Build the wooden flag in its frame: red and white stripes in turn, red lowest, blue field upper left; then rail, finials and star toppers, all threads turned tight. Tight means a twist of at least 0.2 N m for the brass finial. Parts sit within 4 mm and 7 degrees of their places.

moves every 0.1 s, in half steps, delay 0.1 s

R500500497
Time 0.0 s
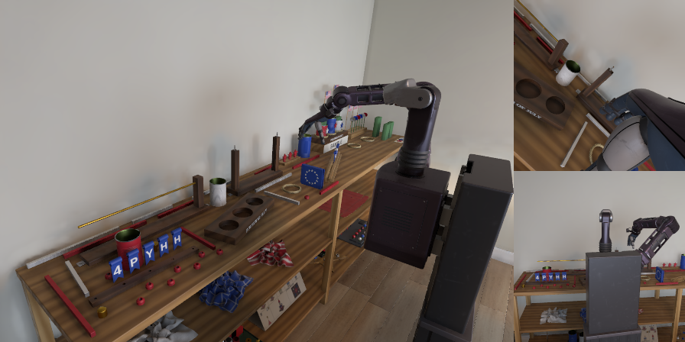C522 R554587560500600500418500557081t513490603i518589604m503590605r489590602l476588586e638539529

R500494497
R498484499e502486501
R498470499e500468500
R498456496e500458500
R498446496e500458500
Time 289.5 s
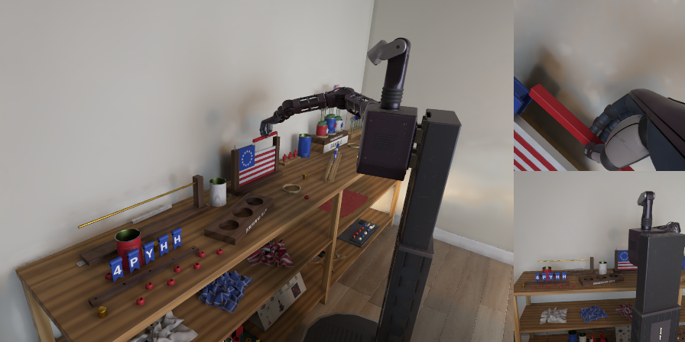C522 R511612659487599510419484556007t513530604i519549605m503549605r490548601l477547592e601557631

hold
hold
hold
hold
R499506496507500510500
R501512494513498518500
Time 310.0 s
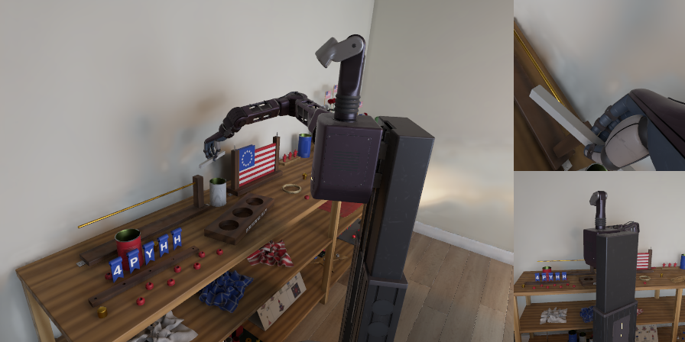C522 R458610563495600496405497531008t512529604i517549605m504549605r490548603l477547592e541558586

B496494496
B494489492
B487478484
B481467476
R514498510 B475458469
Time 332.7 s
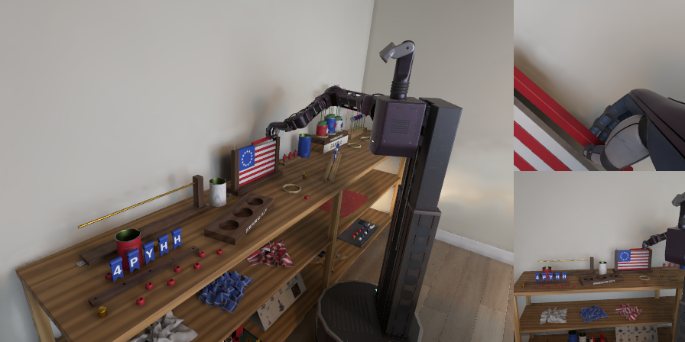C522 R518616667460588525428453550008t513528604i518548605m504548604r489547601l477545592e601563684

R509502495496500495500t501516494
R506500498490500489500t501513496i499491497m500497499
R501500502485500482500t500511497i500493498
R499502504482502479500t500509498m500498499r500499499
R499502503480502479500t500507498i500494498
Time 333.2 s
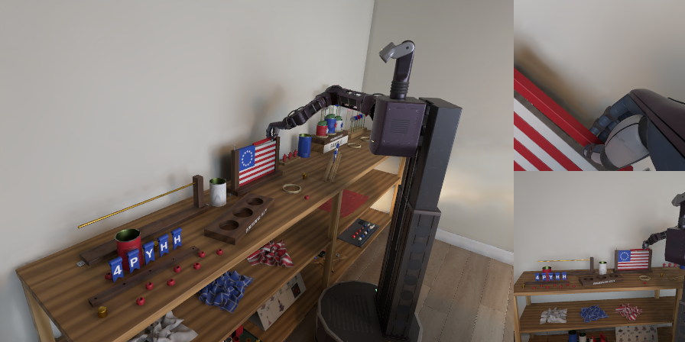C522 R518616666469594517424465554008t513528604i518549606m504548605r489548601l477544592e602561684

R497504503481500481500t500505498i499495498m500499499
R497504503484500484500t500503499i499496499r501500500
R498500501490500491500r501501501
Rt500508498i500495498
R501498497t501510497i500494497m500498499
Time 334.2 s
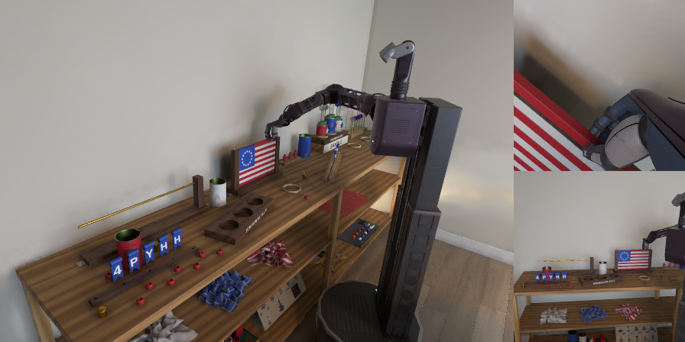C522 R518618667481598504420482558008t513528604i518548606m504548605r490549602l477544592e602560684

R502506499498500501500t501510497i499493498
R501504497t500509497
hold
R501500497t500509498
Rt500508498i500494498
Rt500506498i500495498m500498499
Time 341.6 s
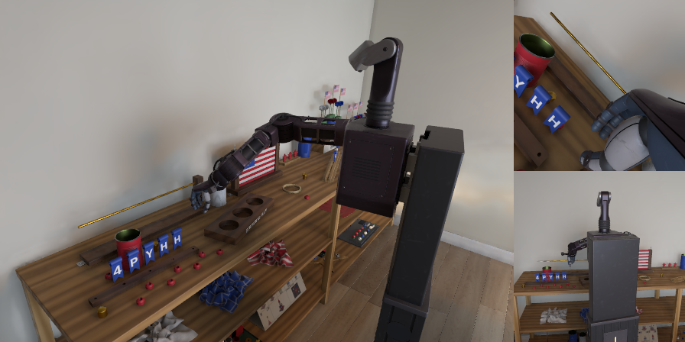C522 R452631492491599506415489552024t513521605i518557605m504558605r490558602l477559592e521568525

B510562477
B509558478
B508555479
B508551481
B507546483
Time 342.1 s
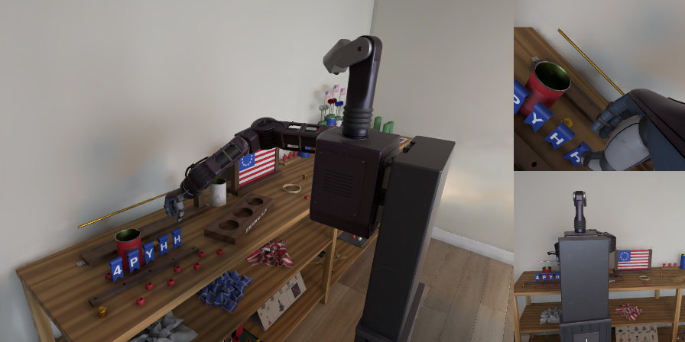C522 R434631478491599506420489559024t513521605i518557605m504558605r490558602l477559592e506568505

B506542484
B505537486
B505532488
B504526490
B503521492
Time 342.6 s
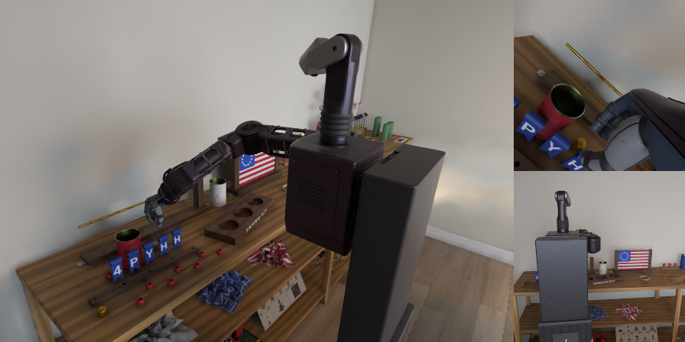C522 R422631470492599507423489563024t513521605i518557605m504558605r490558602l477559592e495568492

B502515494
B502510496
hold
hold
hold
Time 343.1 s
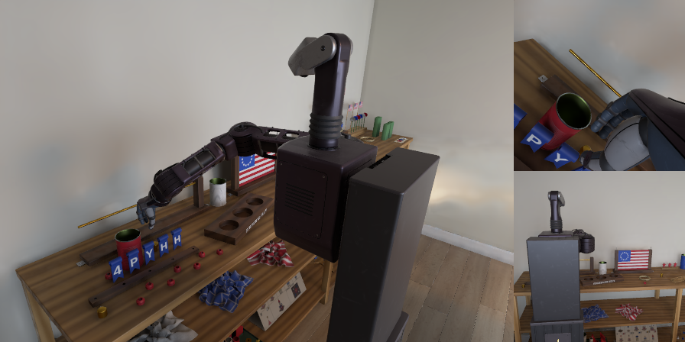C522 R418631467492599507425489565024t513521605i518557605m504558605r490558602l477559592e491568488

hold
hold
hold
R505514488t500494500i500506500m500506500r500506500l500506500
R510532479e501538493
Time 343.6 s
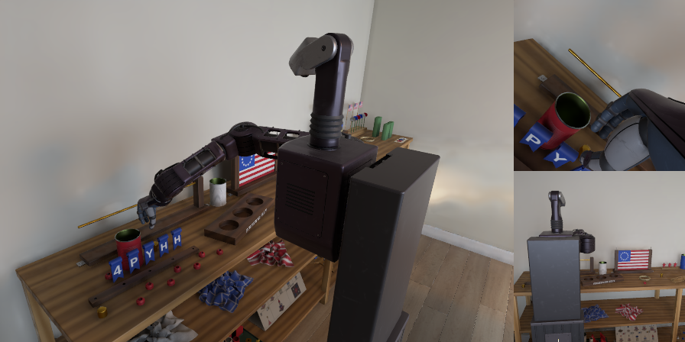C522 R418631468492599507425489565024t513521605i518557605m504558605r490558602l477559592e491568488

R512546471i500505500e504560493
R512554468e506574487
R513566463e507584480
R511568465500498500500e511582475
R509568471e513580472
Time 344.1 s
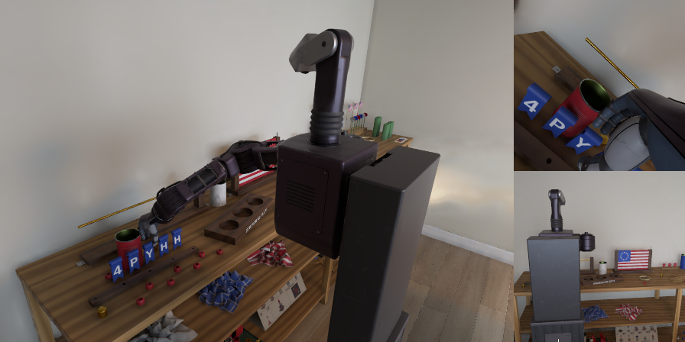C522 R420644461492599507425489565036t513515605i518563605m503563605r490564602l477565592e492584485

R504560480e516570472
R501550490e516558475
R497538497e512542479
R497522500e508524488
hold
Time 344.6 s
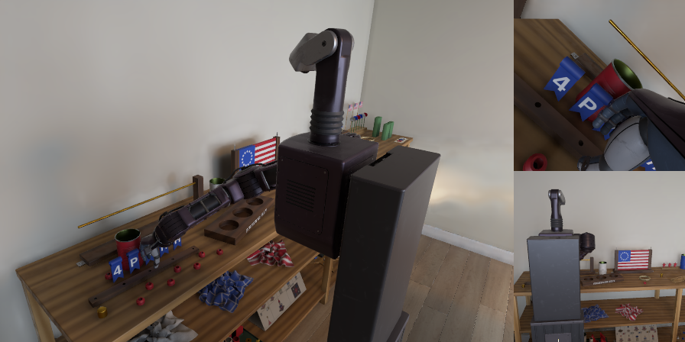C522 R421659457492599507424490564036t513515605i518563605m503563605r490564602l477565592e496601478

hold
hold
R497508503
R492520506e503516487
R489528507e504524480
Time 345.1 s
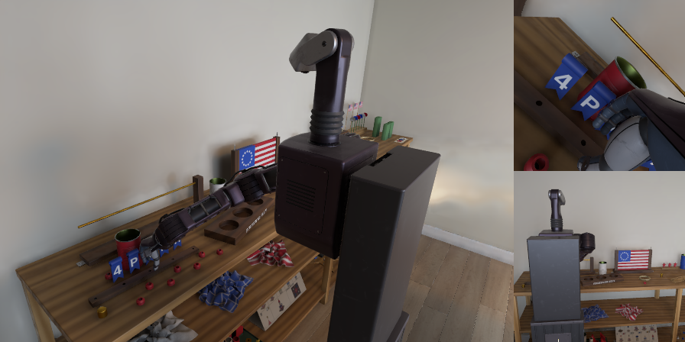C522 R421661457492599507424490564036t513515605i518563605m503563605r490564602l477565592e496602477

R489530507e502520479
R490528505
R493526505
R496522505
R499518502
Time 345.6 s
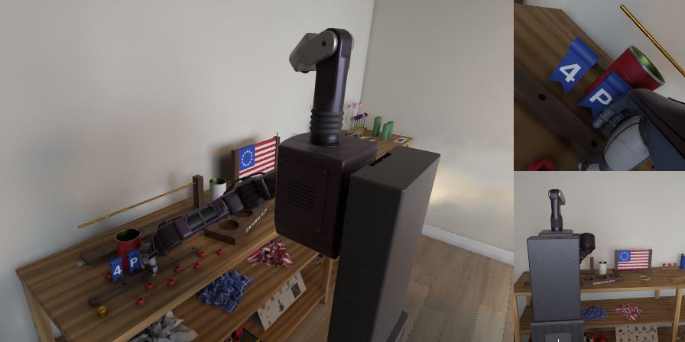C522 R418668459492599507424490564036t513515605i518563605m503563605r490564602l477565592e497606472

R498510499
hold
hold
R500500500t500506500i500495500m500496500r500495500l500497500
hold
Rt500506500m500496500r500495500
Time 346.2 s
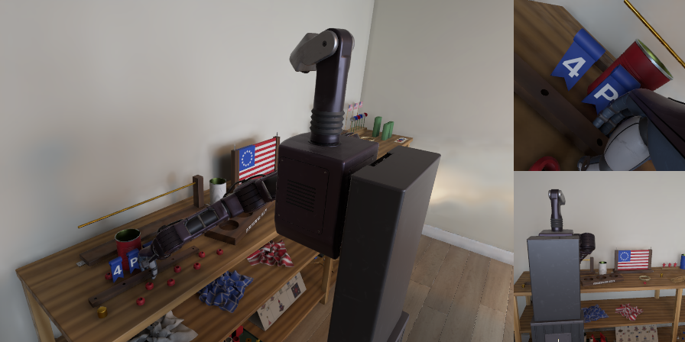C522 R418671459492599507424489564034t512516605i518562605m503563605r490563602l477565592e497607471

Rt500504500i500496500m500496500r500496500l500497500
Rt501506499m500499500r500496500l500494500
Rt502521493i499490497m500496499
R501498498t504533485i499483494m500493497r500495499
R503486497t503531486r500494498
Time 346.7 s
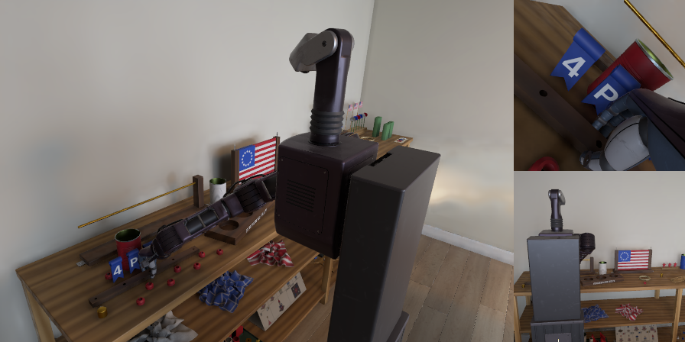C522 R417671460492599507424490564024t513522604i518558605m503558605r490557603l477558592e497607471

R504472495t502528488i500482494m500491497l500498500
R508462491t501526490m500492498
R512454489t500524491i500483495r501496499
R516446487t500522492i500486496m501494498
R520440488t499518494i500489498m501495499r500497499e500478531
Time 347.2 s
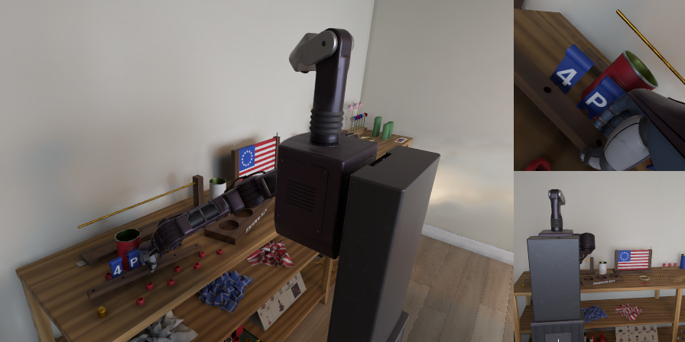C522 R419663458492599507424489564022t514523604i517559605m503558605r489556602l477555592e497605475

R529442509t498516495i500490498m501496499e503460552
R541446535t498514496i500491498m500497499r500498499e508436575
R550452561500498500500t498512497i500492498e521430586
R554456575t498511497m500497499e533424588
R556458579r500498500e538416582
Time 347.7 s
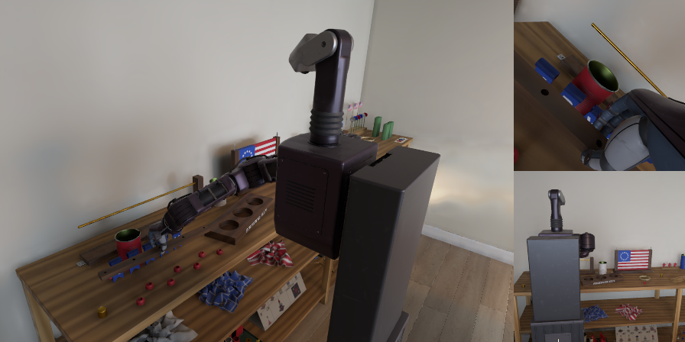C522 R428649464491599507424489564024t513522604i518558605m503558605r489557602l477555592e500594491

R556458582500498497500t500514496e547418577
R557456585e563436571
R557456585501498498500t500516496i500492498r500497499e575452566
R558456583500498500500t500517495i500491498m500496499e583460560
R556456582500498500500e587460552
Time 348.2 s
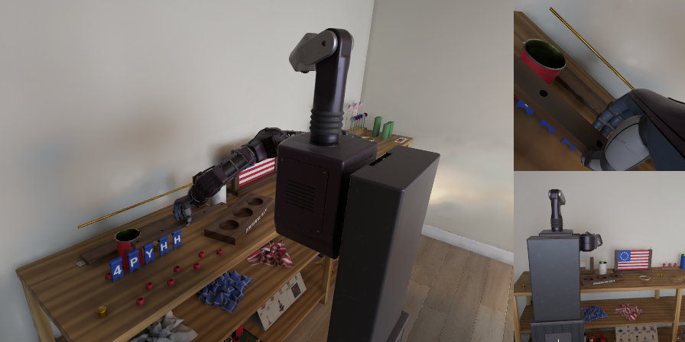C522 R443638487492599507423489562024t512522604i518558605m504558605r489558602l477555592e515576511

R555454581501498498500e584458543
R555456581501498498500r501497499e590460537
R555458581500498500500
R556456582500498500500t501515496i500492498
R556456582
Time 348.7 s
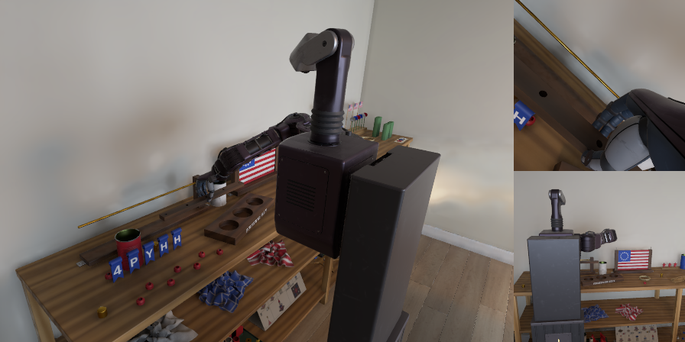C522 R458626509491599507421489561024t512522604i518558605m503558605r490558602l477555592e538566522

R556456582501498498500
R555456581501498498500e580472502
R555454581t500515496m500497499r500498499
R555454581500498500500
R553456579
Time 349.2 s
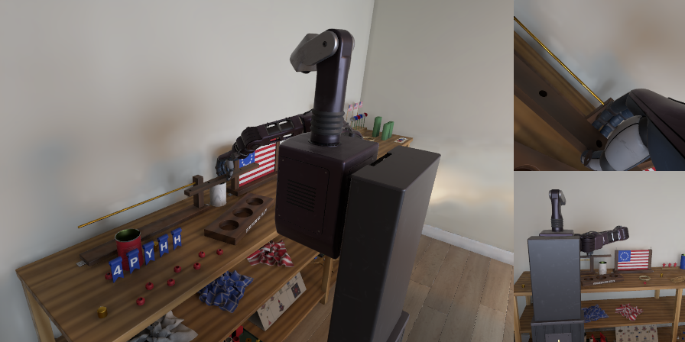C522 R473615532492599507420489559024t512522604i518558605m503558605r490557602l477555592e561559524

R550460574r500498500
R544464563503498500500
R535470551
R526476540
R515488523e511490496
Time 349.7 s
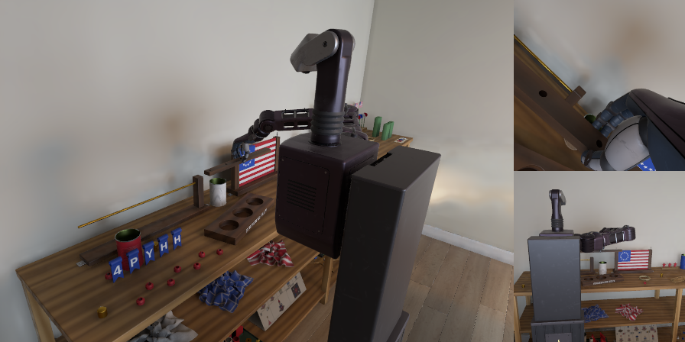C522 R485605551491599507419489558024t512522604i518558605m503558605r490558602l477555592e574558522

R505494507e504492498
hold
hold
R500498497500498500500
hold
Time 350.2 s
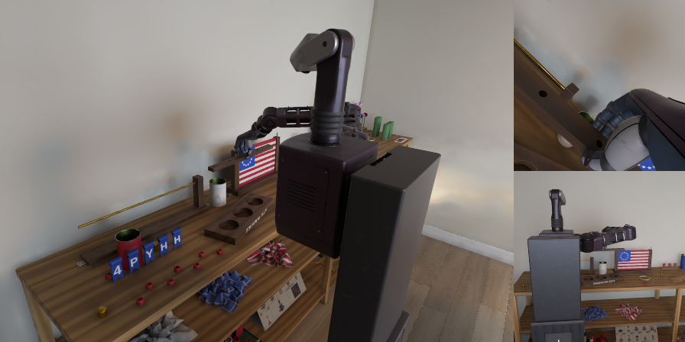C522 R487604554492599507419489558024t512522604i518558605m503558605r490558602l477555592e575557521

R500498497500500500500 B501498500
B502492500
R500500497 B505484500
B508476501
B510468501
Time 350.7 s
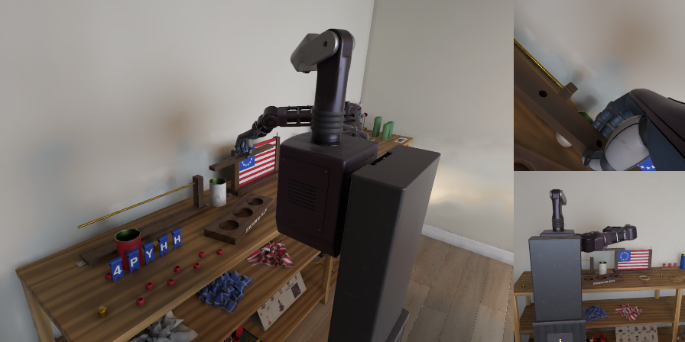C522 R489603556492599507419489557024t512522604i518558605m503558605r490558602l477555592e577557525

B512461500
B514455500
B516451501
Rt502515496i499492498r500497499 B517448501
B518444501
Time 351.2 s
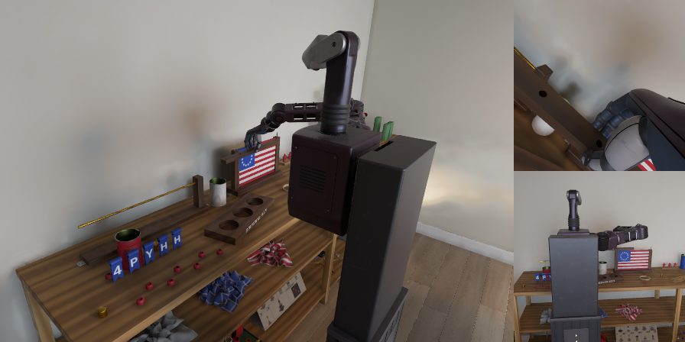C522 R497604578492599507419489557024t512522604i518558605m503558605r490558602l477555592e585557546

B518443501
B518444501
B517446501
B516448501
B515452501
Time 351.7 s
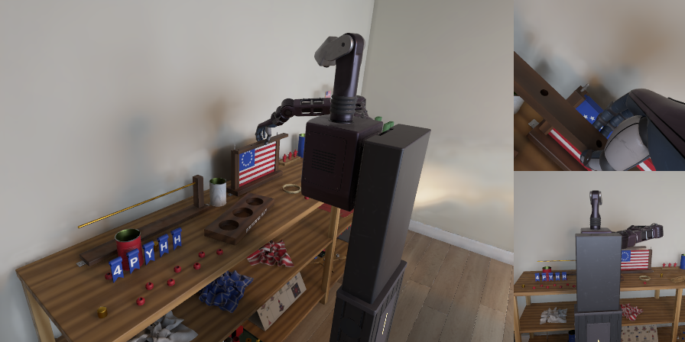C522 R509604608491599506418489557024t513522605i517558605m503558605r490557602l477555592e596557576

B513458500
Rt500516496i500491498m500496499r500498500 B511464500
B509471501
B507478501
B505486500
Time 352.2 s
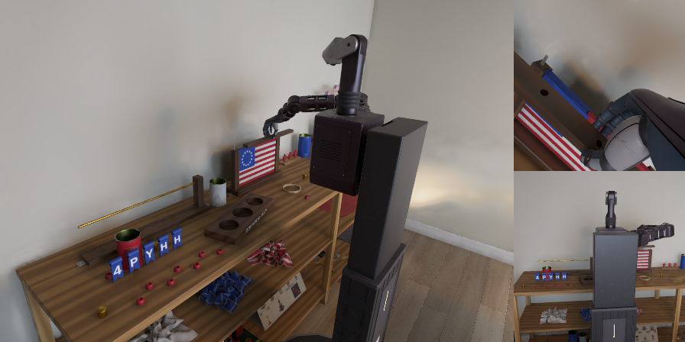C522 R517604629491599506418489557024t513522605i517558605m503558605r490557602l477555592e605557597

Rt500514496i500492498m500497499
Rt500513496
Rt500512497i500493498
hold
Rt500513496
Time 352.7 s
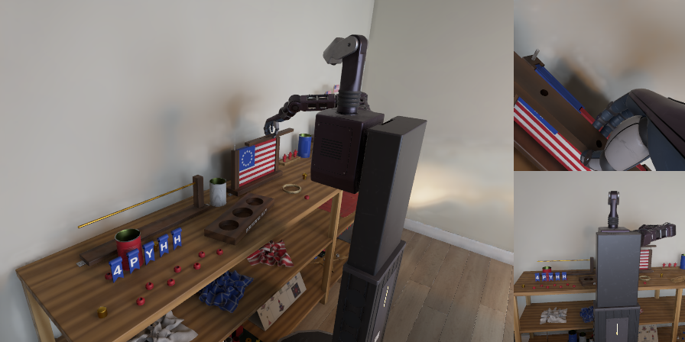C522 R518603632492599507418489557024t513522605i518558605m503558605r489557602l477555592e606557601

Rt500515496i500492498
Rr500497499
Rt500517495i499491498m501496499
hold
hold
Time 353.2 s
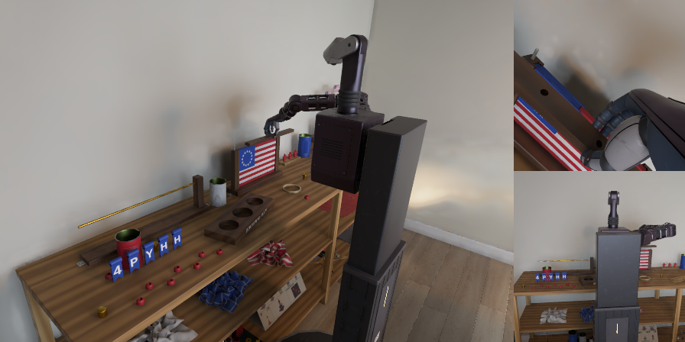C522 R518604632492599507418489557024t513522605i518558605m503558605r489557602l477555592e606557601

hold
R485498511
R468498525
R453498536500502500500
R448500539
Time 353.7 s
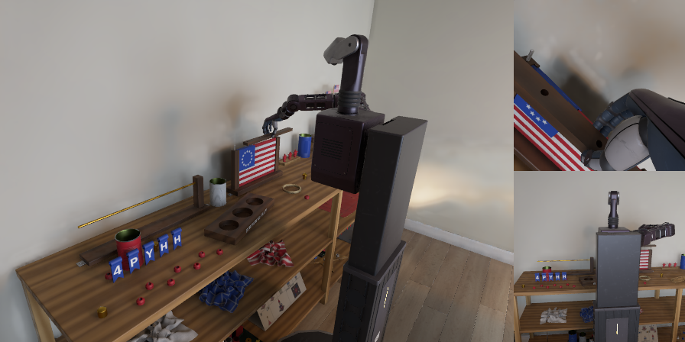C522 R515603635491599506418489557024t513522604i517558605m504558605r489557602l477555592e602556601

R450500539500502500500t499516496
R457500534
R467502527
R476504519501500498500
R488502508t500514496i500493498m500497499
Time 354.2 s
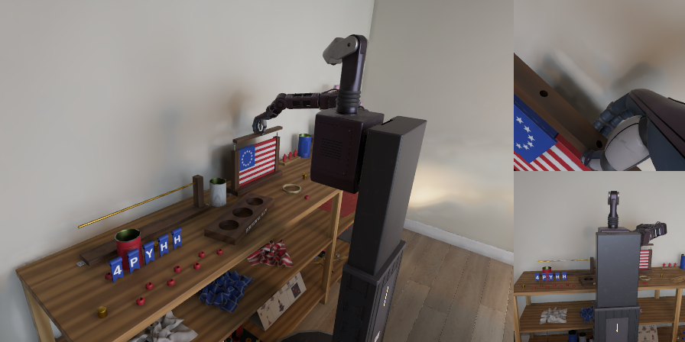C522 R503604645492600506419490558024t512522605i517558605m504558605r489557602l477555592e587557603

R496500499t500513496r501498500
Rt500512497
hold
Rt500515496r500497499
Rt500516495i500492498
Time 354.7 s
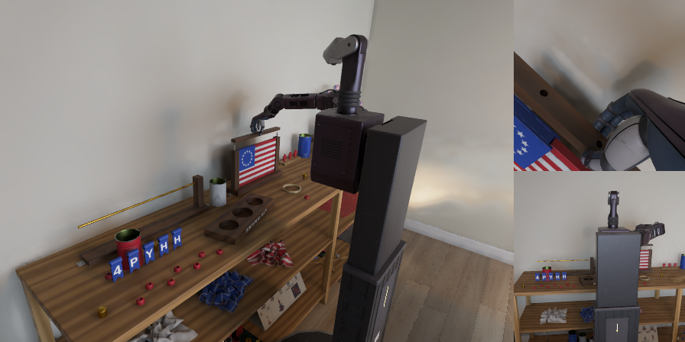C522 R501605646493600506419491558024t512521605i517558605m504558605r490557603l477555592e584557603

hold
R501496496t501516495
Rt501517495i500491498m500496498
Rt501518495
Ri500490498
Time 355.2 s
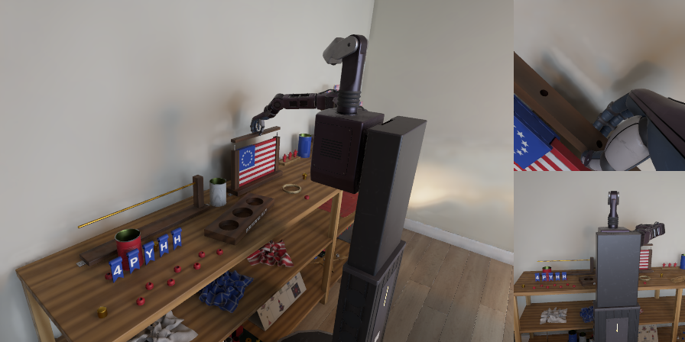C522 R501605646493600506419491558024t512522604i517558605m504558605r490557602l477555592e584557603

Rt501519494
R498502496500502500500m500495499r500497499
R498508496500504500500t501518494
R500512494498504499500t501517495m500496499
R501512496t500516495i500491497e498496499
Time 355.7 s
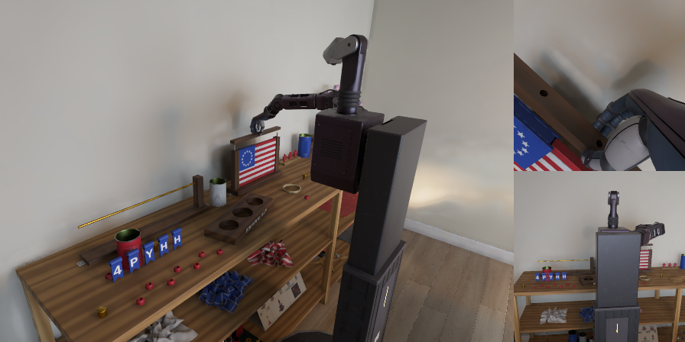C522 R501606646493600506420491559023t512522604i517558605m504558605r489557602l477555592e584557603

R500510497t500515496i500491498e494498500
R501504498i500492498
R501504496
R501502496
R500502494
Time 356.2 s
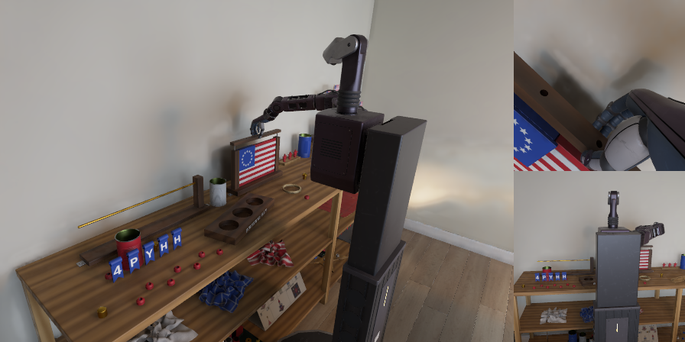C522 R501609646493600505420492560024t512522604i518558605m504558605r489557602l477555592e583558603

R500502497
R500502497
R500502497
hold
hold
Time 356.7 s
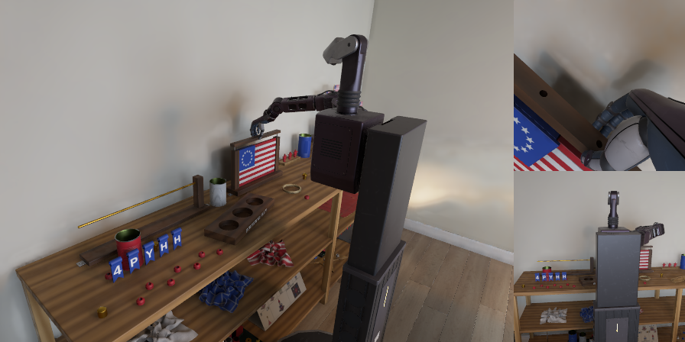C522 R501610646493600505420491560024t512522604i518558605m504558605r489557602l477555592e583558603

hold
R501506496
R501512496
R501516498
R501516498
R500514497
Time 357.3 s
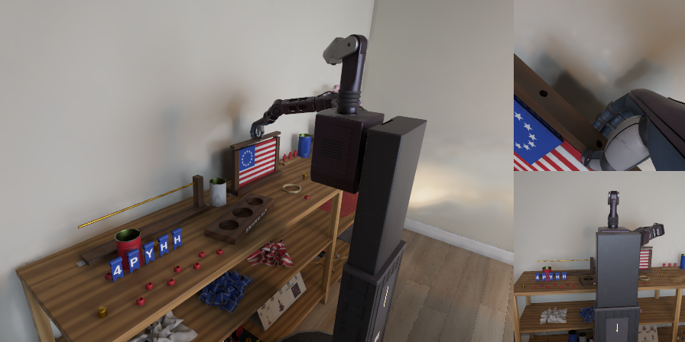C522 R501613646493600505420492560024t512522604i518558605m504558605r489557602l477555592e583559603

R500512497
R500508497
hold
hold
Rt500508498i500496499m500498499r500499500
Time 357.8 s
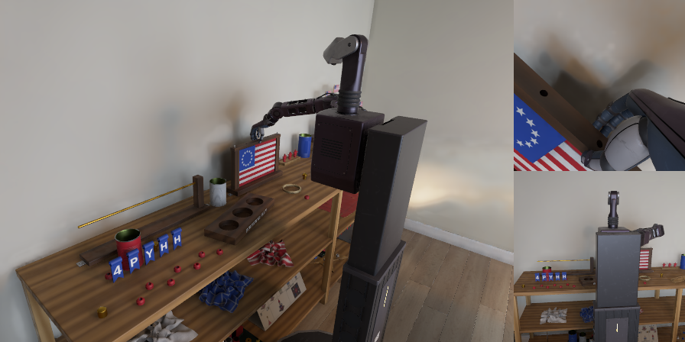C522 R501615647493600505420491560024t512521604i518558605m504558605r489557602l477555592e583561603

Rt501500500i500500501m500499500r500499500
Rt500498500i500502500m500502500r500502500l500502500
Rt500496500i500504500m500504500r500504500l500505500
Rt500492500i500508499m500509500r500509500l500513500
Ri500506500m500506501r500507500l500511500
Rt500496500i500503500
hold
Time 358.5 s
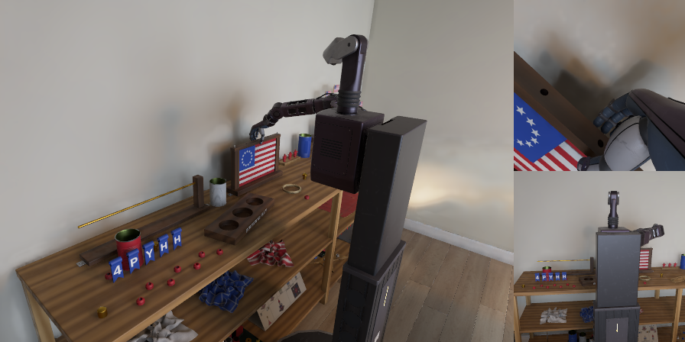C522 R501616647493600505420492560040t512513605i518566605m503566605r489566602l477567592e583561603

R501490493
R501476490
R501470477
R500474457
R500482439
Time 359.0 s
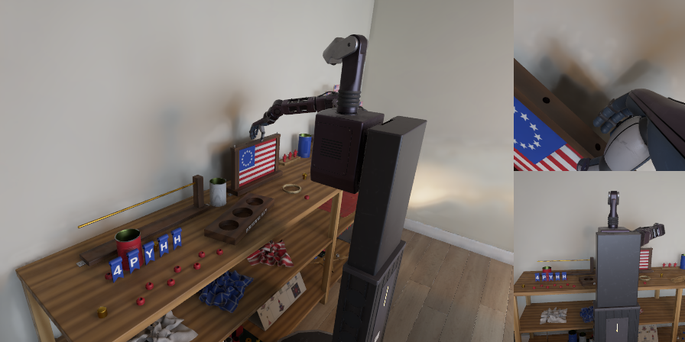C522 R501611643493600505420491560041t512513605i518566605m503566606r489566602l478568592e584559603

R499490425
R495496414500498500500e514486499
R490504404498496499500
R481512399498492499500
R473520400498486499500
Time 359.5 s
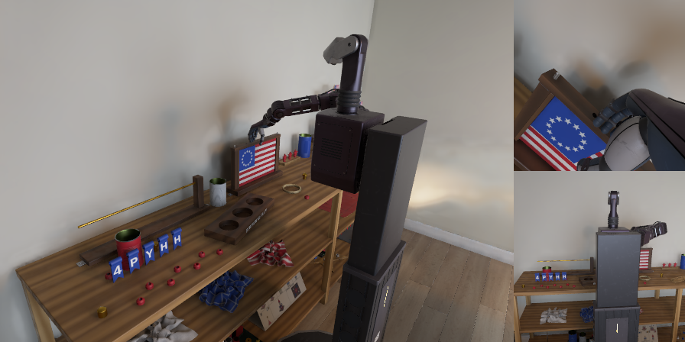C522 R499610622493600505419491558041t512513605i518566605m503566606r489566602l478568592e588556603

R463526402497480497500
R455532408498474496500e454506498
R451538410498472496500e441508494
R450538412498472499500e438512492
R448536413498472499500
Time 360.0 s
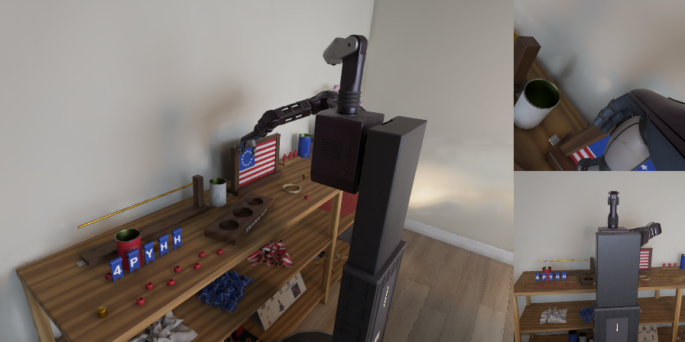C522 R488619598495600503409494540041t512513605i518566605m503566606r489566602l478568592e577558602

R448536413498472496500
R450538412498472496500
R450538412498472499500
R450536414498472499500e433520474
R451536416500474497500e428514467
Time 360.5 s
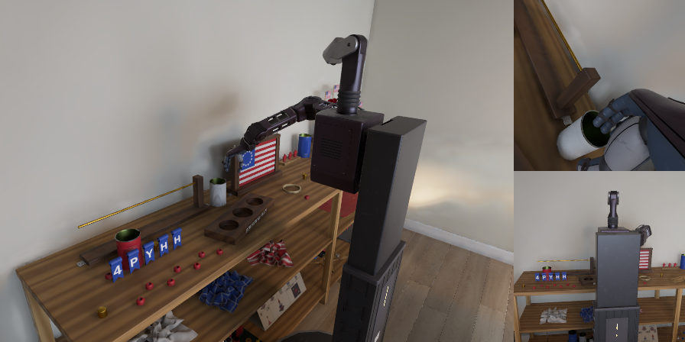C522 R475629575497600501401497515041t512513605i518566605m503566606r489566602l478568592e559563598

R453534417500474497500
R458530427500476497500
R464526437500480500500
R471522448500484500500
R480514462500490500500
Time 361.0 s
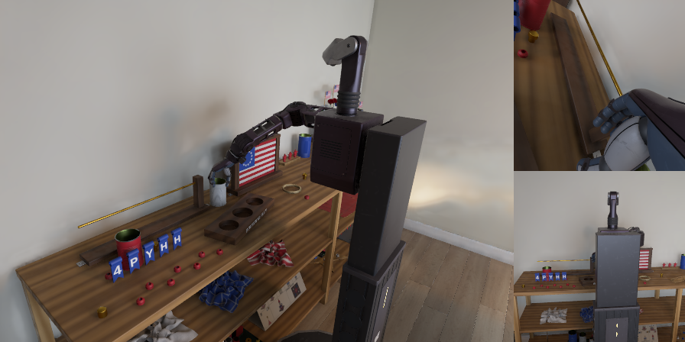C522 R463638556500600500400500494041t512513605i518566605m503566606r489566602l478568592e543568588

hold
R500500494500498500500
hold
hold
hold
